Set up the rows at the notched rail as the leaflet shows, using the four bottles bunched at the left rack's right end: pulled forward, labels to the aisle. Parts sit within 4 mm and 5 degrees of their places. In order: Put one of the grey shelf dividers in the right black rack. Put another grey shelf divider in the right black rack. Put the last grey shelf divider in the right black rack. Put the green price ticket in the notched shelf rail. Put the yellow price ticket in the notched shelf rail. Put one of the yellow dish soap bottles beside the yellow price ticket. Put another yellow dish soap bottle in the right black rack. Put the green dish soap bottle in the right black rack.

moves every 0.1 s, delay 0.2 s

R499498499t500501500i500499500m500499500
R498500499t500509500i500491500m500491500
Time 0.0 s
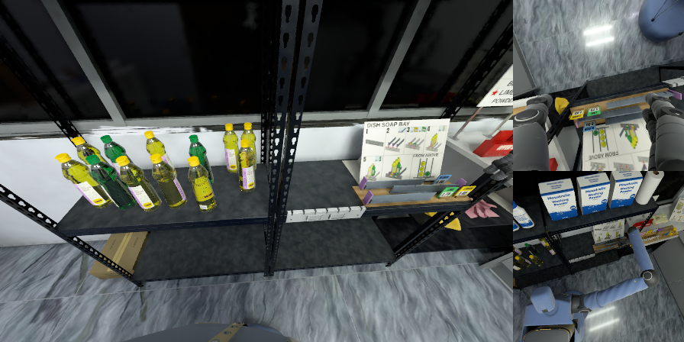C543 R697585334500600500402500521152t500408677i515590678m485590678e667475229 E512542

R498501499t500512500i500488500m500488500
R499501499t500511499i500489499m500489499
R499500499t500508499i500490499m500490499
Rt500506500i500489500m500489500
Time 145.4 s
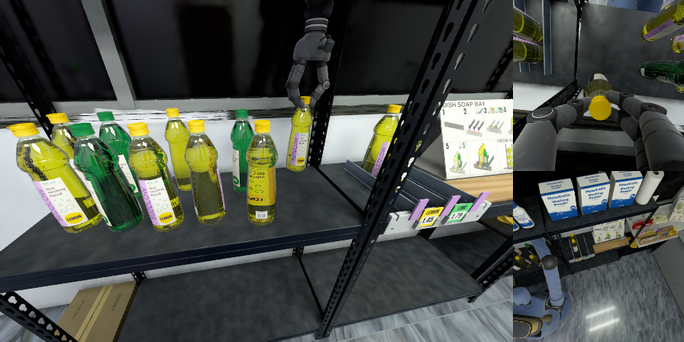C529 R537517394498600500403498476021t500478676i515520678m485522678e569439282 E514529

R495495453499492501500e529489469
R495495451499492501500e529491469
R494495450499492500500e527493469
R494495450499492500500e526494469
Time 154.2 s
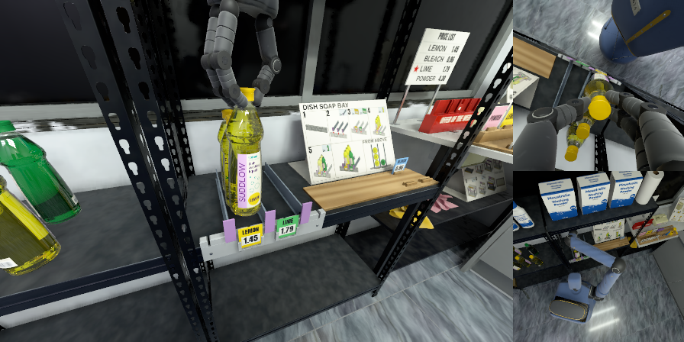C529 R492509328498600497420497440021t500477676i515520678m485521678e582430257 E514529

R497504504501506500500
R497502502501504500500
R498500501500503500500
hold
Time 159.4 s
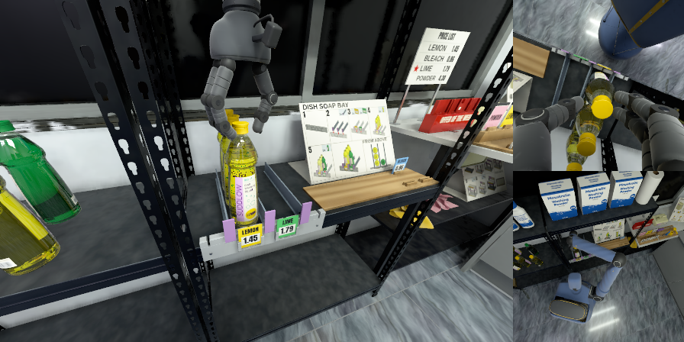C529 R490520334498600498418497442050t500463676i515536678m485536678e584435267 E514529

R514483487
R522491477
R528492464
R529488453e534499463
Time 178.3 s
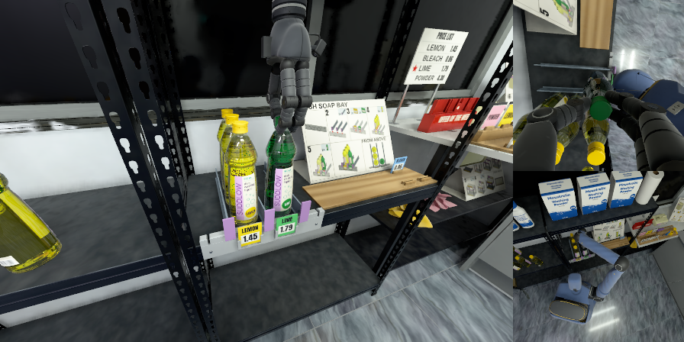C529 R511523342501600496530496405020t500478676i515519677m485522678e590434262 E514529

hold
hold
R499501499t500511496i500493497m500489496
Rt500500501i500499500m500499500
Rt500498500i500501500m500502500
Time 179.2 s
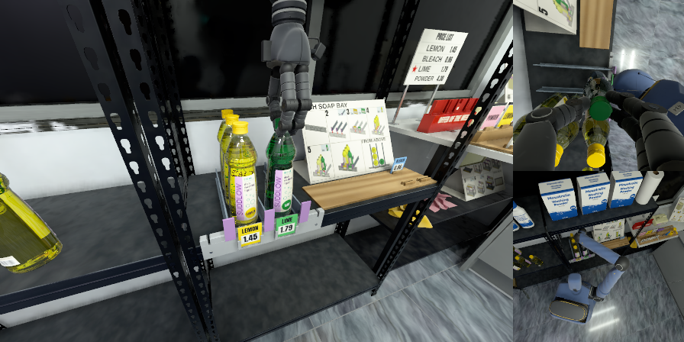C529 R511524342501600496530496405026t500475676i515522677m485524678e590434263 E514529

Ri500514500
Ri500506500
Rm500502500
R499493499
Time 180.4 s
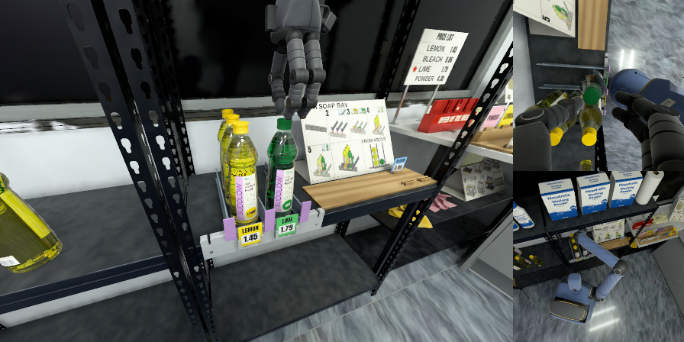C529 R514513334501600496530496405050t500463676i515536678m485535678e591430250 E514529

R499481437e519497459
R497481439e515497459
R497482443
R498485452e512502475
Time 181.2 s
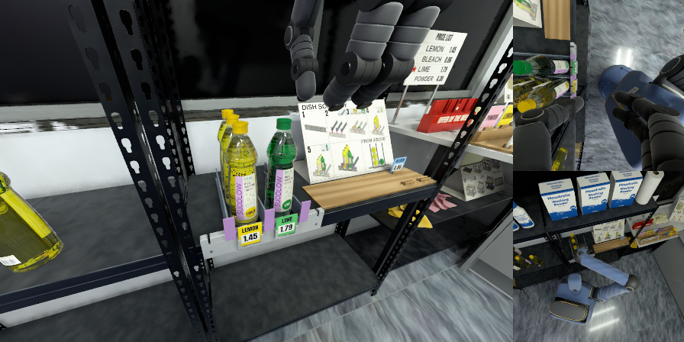C529 R515501292501600498530497405050t500463676i515536678m485535678e604430226 E514529

hold
hold
hold
hold
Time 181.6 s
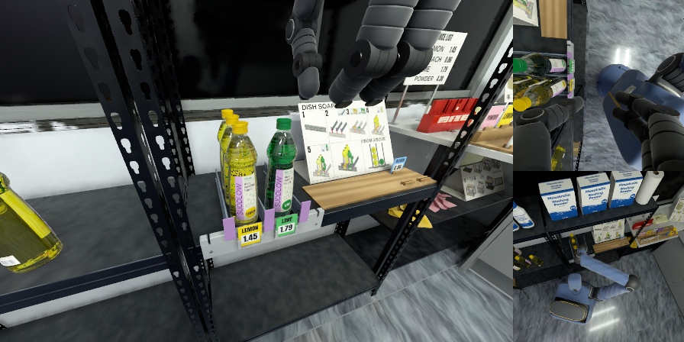C529 R515501291501600496530496405050t500463676i515536678m485535678e604430226 E514529

R499499499
R500499499
hold
hold
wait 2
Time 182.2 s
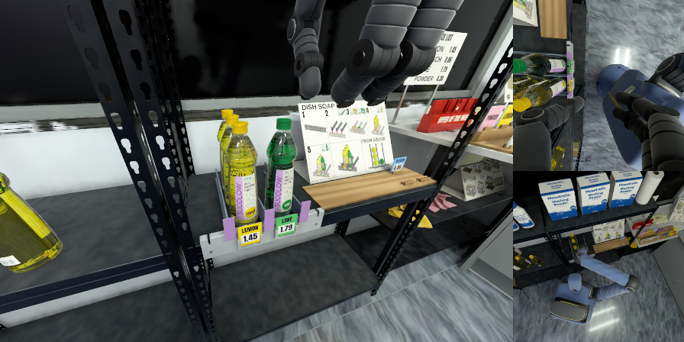C529 R515501291501600496530496405050t500463676i515536678m485535678e604430226 E514529

hold
hold
hold
hold
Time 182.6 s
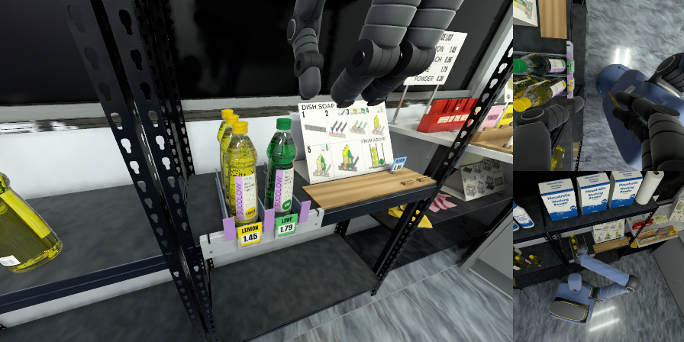C529 R515501291501600496530496405050t500463676i515536678m485535678e604430226 E514529

hold
hold
hold
hold
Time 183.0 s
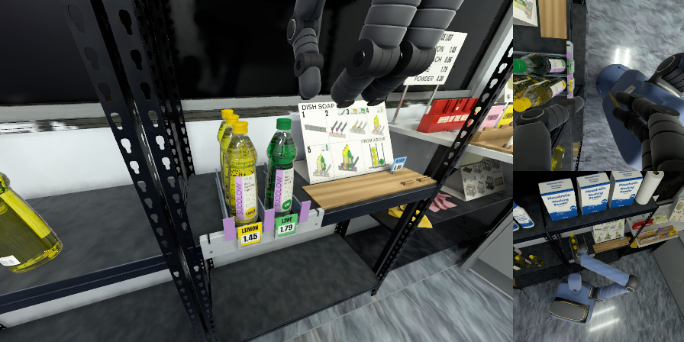C529 R515501291501600496530496405050t500463676i515536678m485535678e604430226 E514529

done
